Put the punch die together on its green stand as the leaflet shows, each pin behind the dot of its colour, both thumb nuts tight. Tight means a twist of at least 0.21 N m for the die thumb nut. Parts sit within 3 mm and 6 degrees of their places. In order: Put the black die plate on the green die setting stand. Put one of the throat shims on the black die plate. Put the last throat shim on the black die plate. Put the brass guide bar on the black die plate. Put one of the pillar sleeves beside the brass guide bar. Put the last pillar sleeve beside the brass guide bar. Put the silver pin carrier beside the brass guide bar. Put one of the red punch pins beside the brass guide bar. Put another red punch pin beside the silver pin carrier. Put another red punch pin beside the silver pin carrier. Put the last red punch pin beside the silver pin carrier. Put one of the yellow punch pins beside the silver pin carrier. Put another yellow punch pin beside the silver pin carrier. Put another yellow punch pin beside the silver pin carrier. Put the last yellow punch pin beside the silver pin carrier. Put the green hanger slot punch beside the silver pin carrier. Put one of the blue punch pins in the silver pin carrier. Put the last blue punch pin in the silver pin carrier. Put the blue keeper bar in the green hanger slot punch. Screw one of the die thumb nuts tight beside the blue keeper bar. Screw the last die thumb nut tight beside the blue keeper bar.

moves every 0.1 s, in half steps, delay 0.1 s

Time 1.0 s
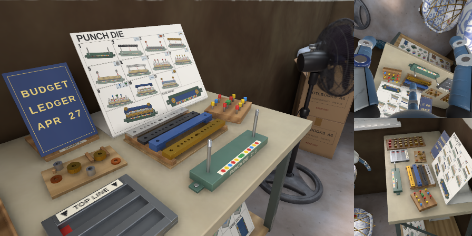C526 R607512361500600500427500432142t500418647i571541647m429541647e606428283

hold
B503502500
B511506500
B521512500
B529518500
B536522500
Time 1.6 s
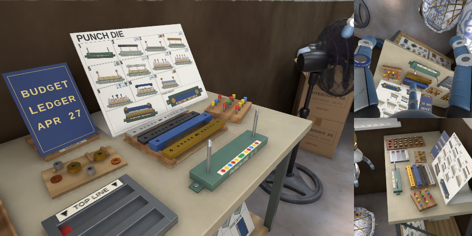C526 R601512363500600500427500432142t500418647i571541647m429541647e601428284

B539523500
B539523500
B537522500
B531519500
B523514500
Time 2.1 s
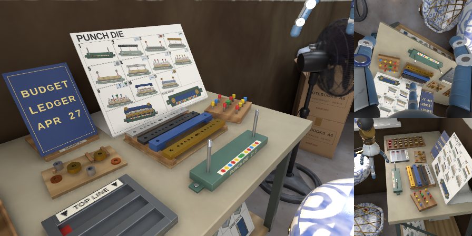C526 R578512370500600500427500432142t500418647i571541647m429541647e579428290

B512507500
hold
hold
hold
hold
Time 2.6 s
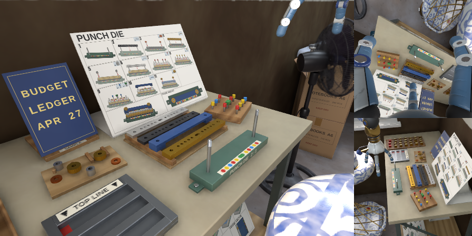C526 R573512371500600500427500432142t500418647i571541647m429541647e572428292

hold
R500498500
R490496503500504500500t500506500i495497500m505497500
R478494506500508500500t500512500i490494500m510494500
R463504510500514500500t500511500i490494500m510494500
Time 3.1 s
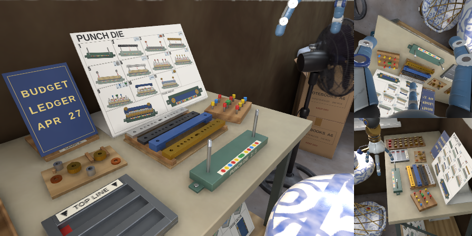C526 R572511371500600500426500433141t500422647i568539647m432539647e572428292

R446518515500522500500t500509499i491495499m509495499
R430530520500530500500t500506500i491495500m509495500
R420540523500538500500t500505500i490495500m510495500
R418546524502542501500t500506500i490494500m510494500
R417548525502544501500t500507500i490494500m510494500
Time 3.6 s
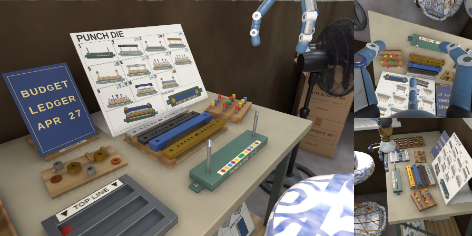C526 R555518376500600500411500455108t500435647i552530647m448530647e563429298

R417548525502548501500t500508500i490494500m510494500
R418550524502548501500t500508500i490494500m510494500
R419552522502548501500t500508500i490494500m510494500
R419552522502550501500t500508500i490494500m510494500
R419554525502552501500t500509500i489494500m511494500e426538530
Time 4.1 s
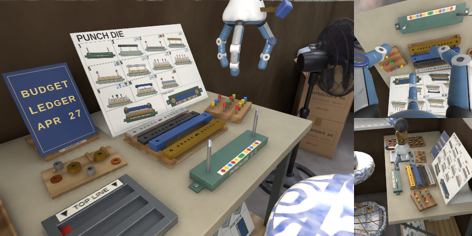C526 R533532382501600500400501497077t500447647i537521647m463522647e546434308

R420554523502550501500t500510500i495497500m505497500e426544530
R420554523502548501500t500512500i495497500m505497500e433546527
R422556524503548502500t500512500i497498500m503498500e435548527
R422556524502546504500t500502500i495497499m505497499e438552523
R423558523500544503500t500510497i484491494m516491494e442558524
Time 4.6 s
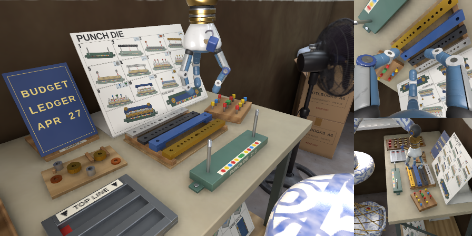C526 R511547388501600500409501542052t500464647i528516647m472516647e527446316

R427556521502538501500t500504500i499500500m501500500
R433552520502532501500t500508498i494497498m506497498
R448542516502526501500t500500501i508505502m492504502
R466534512502518501500
R484526505i506503502m494503502
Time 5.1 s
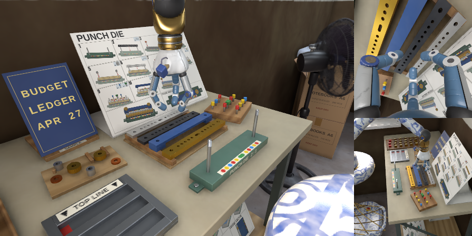C526 R494561393501600500426501567040t500470646i523514645m477513645e513461322

R493522502
R499518502
R500516500502500501500
R501512498
R500508500
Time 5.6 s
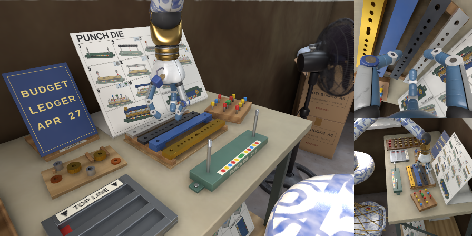C526 R492566393500600500428500569048t500469646i528516647m472516647e511465324

hold
R500502500
hold
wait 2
R500502500
R498506499499500502500
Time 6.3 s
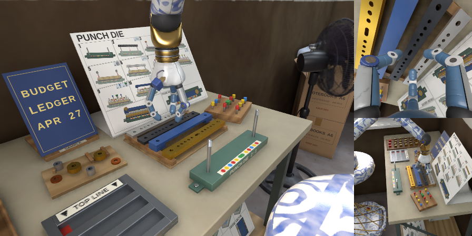C526 R492567393500600500428500569048t500469646i528516647m472516647e511465324

R498508499
R501510498
R501512498
R500512500
R500510500
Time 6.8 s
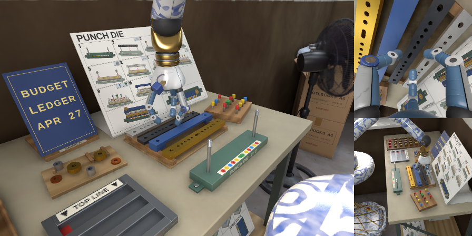C526 R492570393500600500427500569048t500469646i528516647m472516647e511466325

R504506495
R508502493
R509500492
R509498492t500499501
R505500494
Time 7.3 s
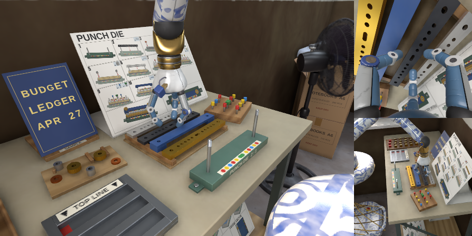C526 R494571392499600500428500569047t500469646i528516647m472517647e511466324

R499502502t500498501
R492504507t500498500
R491504508t500499500
R492506507i500501500
R495508506t500501500m500501500
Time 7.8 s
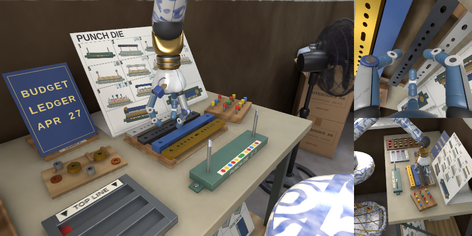C526 R493572392500600500427500569048t500468647i527515647m473515647e511466325

R498508503
R499510502
R501508498
R502504497
hold
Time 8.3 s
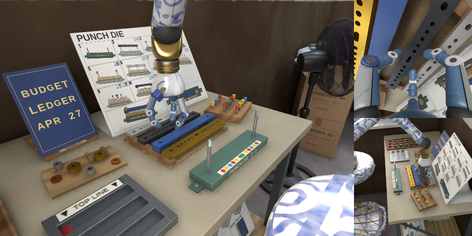C526 R492574393500600500428500569047t500468647i527516646m473516646e510468326

hold
Rt500503500i499499500m501499500
Rt500508502i494497500m506497500
Rt500517496
Rt500524490
Rt500523488i496497500m503497500
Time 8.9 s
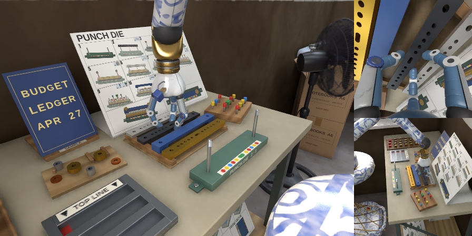C526 R492574392500600500428500569038t500475648i524515647m477515647e511468326

Ri494492499m505492499
Ri493486497m506486497
Ri493483496m507483496
Ri492482494m508482494
hold
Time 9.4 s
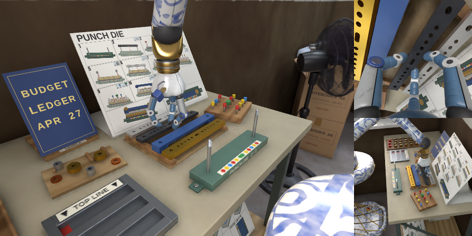C526 R492574393499600500427500569036t500479645i523517648m478517648e511468326

hold
hold
R501490498
R504478498
R510464493e503478482
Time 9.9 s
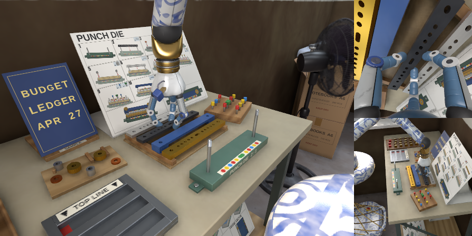C526 R492573392500600500427500569035t500478646i522516647m478516647e511468326

R520456483
R535448466
R550446453
R558450446500502500500
R562456444
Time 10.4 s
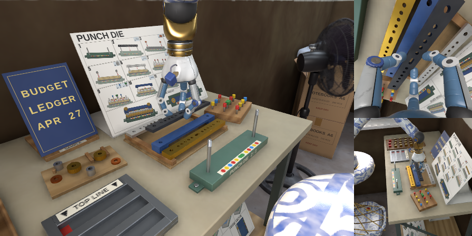C526 R501561385499600501428499569035t500478646i522516647m478516647e515456318

R564460441498502499500
R567464440e546450452
R568470439498502499500
R565474439
R561482445
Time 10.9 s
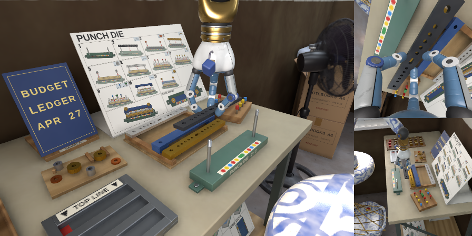C526 R519552369498600501429498571035t500477646i522515647m478516647e529441305

R552490454
R537498467
R523504480
R513504490
hold
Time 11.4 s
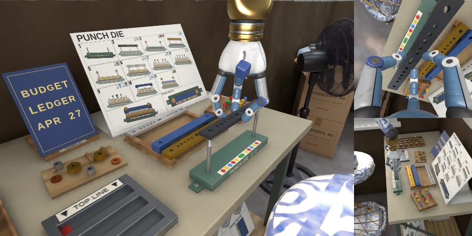C526 R530551360499600501429499571035t500477646i522515647m478516647e540434299

R500498500
hold
R500498500500502500500
hold
R502500501505500504500
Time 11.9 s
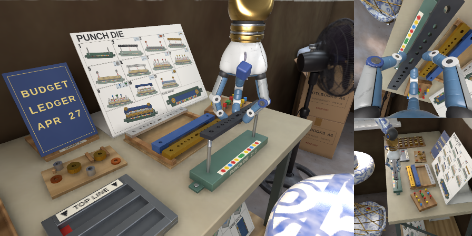C526 R530551359499600500430499571035t500477646i522515647m478516647e540434299

R500504503511500508500
R500506503512502511500
R502508501
R500508500
R500508500
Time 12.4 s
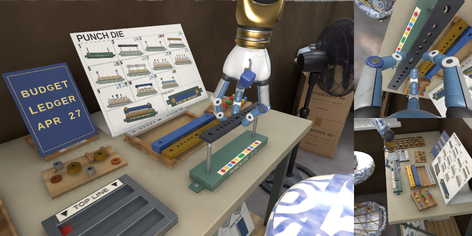C526 R530553360493600507431490571035t500477646i522515647m478516647e544433299

R500510500
hold
hold
hold
R500500503494500498500
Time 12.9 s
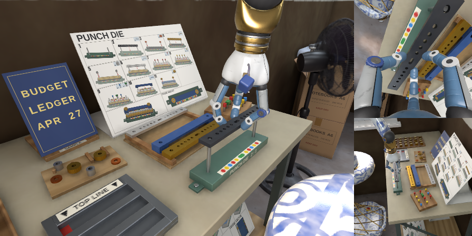C526 R530555360493600507431490571035t500477646i522515647m478516647e542434300

R499504504486500495500
R499504504488500496500
R500502503493500500500
R502512501497500500500
R502522501500500500500
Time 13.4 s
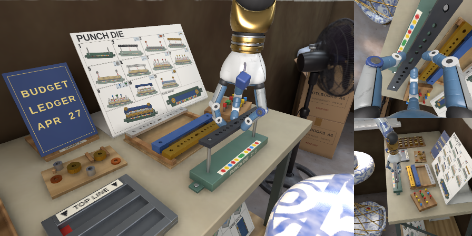C526 R530556361495600499430497572035t500477646i523515647m479515647e538436304

R501516498509500502500e494502498
R502504497516500505500e510490483
R502498497513500502500
hold
hold
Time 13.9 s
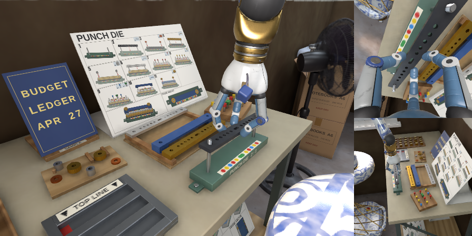C526 R530560360494600507431491571035t500477646i522515647m479515647e538436303

R500506500502500494500
R499518502503500490500
R499534502503500492500
R500546500
R503544500
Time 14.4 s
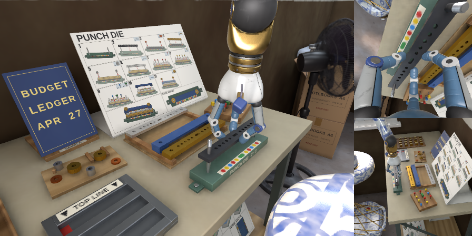C526 R529565360499600508430493572035t500477646i522515647m479515647e533438304

R502534501
R500520500
R500510500
hold
hold
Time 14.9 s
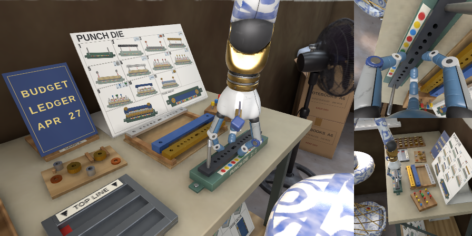C526 R529572360498600509430493572035t500477646i522515647m479515647e530442310

R502502501t500515494i495489497m500498500
R500502503502500501500t500505498i498496499m500499500
Rt500499500i501500500m499500500
R498500503t500498500i501500500
R498500503t500498500i502500500m498500499
Rt500498500i502501500
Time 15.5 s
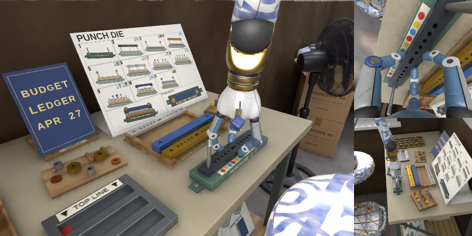C526 R529572361498600509431492572038t500475646i523516647m478517647e531441311

R498502503t500496500i505502500m495502500
R498498503t500494500i504501499m496501500
R499488502t500494501m497500500
R500478500i501499500
R501474498t500499501m499499500
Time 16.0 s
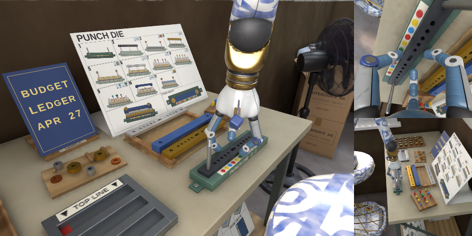C526 R529571361498600509431492572048t500468646i527517646m473517647e531441310

R500474500t500501500
R500484500
R500494500
hold
hold
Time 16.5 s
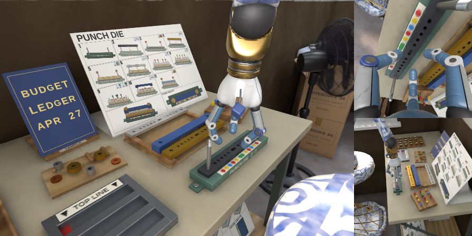C526 R529566361498600509431492571048t500468646i527516647m473516647e533439306

R490492500500498500500t500505500i495497500m504497500
R478484499500494500500
R460482497498490499500t500505500m504497500
R440486497498486499500t500503499i495497498m504498498
R415492497497480500500t500507498i490494496m509495496
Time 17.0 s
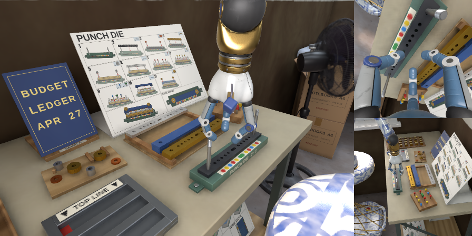C526 R523563361498600508427493568038t500473646i523513647m477513647e532438303

R399496495496474499500t500500501i501500500m501500500
R392498494496470499500t500499501i503502501
R390502493496468499500t500497501m496502502e450532493
R392508494496468499500e451536496
R394510496496468499500e453540503
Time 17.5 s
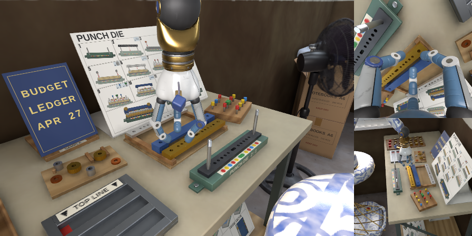C526 R495563359498600504412496547035t500474647i522513646m478513646e521444300

R394514496496470499500
R395516494498472499500
R408520496498476499500
R425522497497480500500
R448520499499488502500
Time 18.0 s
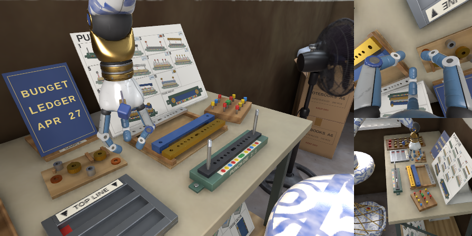C526 R469567357501600501403501523036t500474646i522513646m478513646e508457301

R467516501500492503500
R483510500
hold
hold
hold
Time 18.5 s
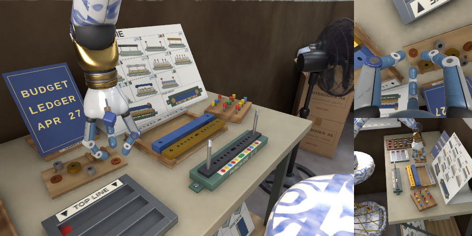C526 R462570356500600500402500518036t500474646i522513646m478513646e504462303

hold
R502514497t500503500i498499500m502499500
R502528494t500505500i497498500m504498500
R500526497i496498500
R500518497t500505500i496498500m504498500
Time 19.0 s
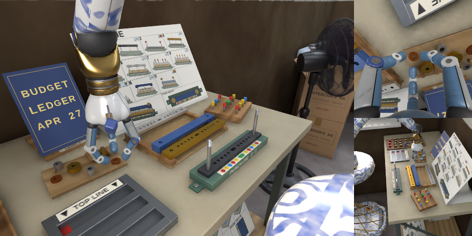C526 R462574356500600501402500518030t500478646i520512646m480511646e504463303

Rt500505500i496498500m504498500
Rt500505500i496498500m504498500
Rt500505500i496497500m504498500
Rt500505500i496497500m504498500
Rt500505500i496497500m504498500
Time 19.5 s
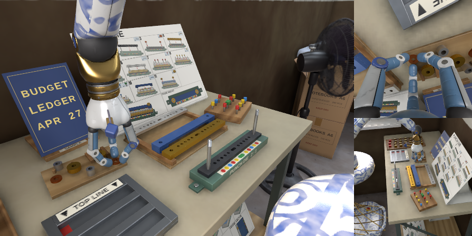C526 R462575355500600500402500518018t500484647i515509646m485509646e503464304

Rt500505500i496498500m504498500
R499502502t500501499i499500499m501499499
Rt500504497i495497497m505497497
Rt500506497i493496496m507496496
R500500500m506497497
R500494500t500504498m505497497
